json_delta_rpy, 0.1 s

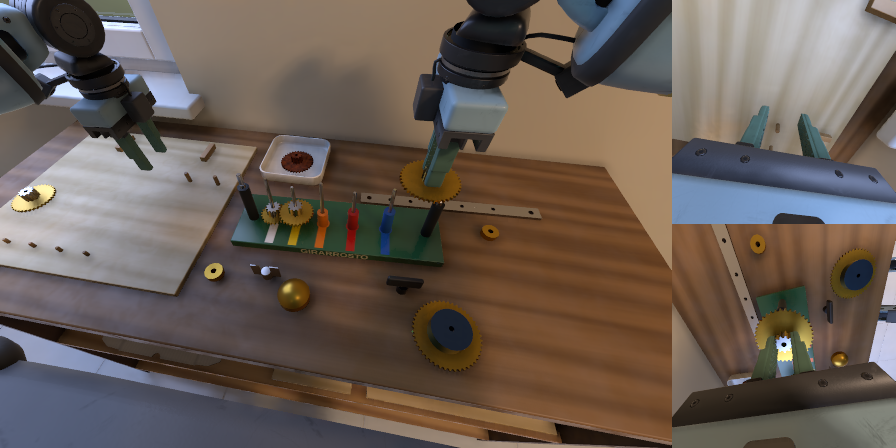R 512 -70 954, 0 1 -100, -100 -5 0, 20. L 571 419 871, 1 -1 -100, 100 5 1, 42. Base. Head 9 52. Camera 220 12 1195, 60 10 -79, 16 -99 0

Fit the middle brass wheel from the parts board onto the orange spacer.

{"right": {"grip": 0.08}, "left": {"position": {"x": -8.7, "y": 21.7, "z": 1.0}}}
